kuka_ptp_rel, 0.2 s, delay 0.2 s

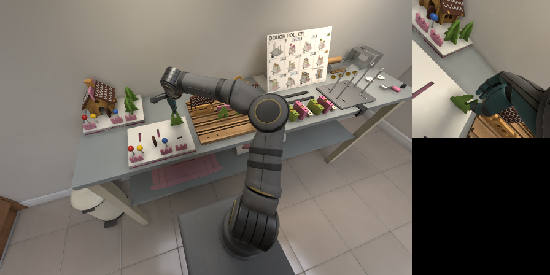R joints 38 51 79 88 -75 62 51, 576 103 975, -9 -2 -100, 100 0 -9, 18, tips 13 23 105, 17 54 105, 3 54 105. Torso joints 507. Base. Head -18 52. Camera 12 135 1472, 59 -19 -79, -31 -95 0

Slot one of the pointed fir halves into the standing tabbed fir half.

PTP_REL {A1 2.68, A2 -3.08, A3 -1.34, A4 3.60, A5 -2.61, A6 0.46, A7 -1.90}
GRIP(17.6)
SET_index({index_x 0.0, index_y 1.1, index_z 0.0})
SET_middle({middle_x 0.0, middle_y 0.9, middle_z 0.0})
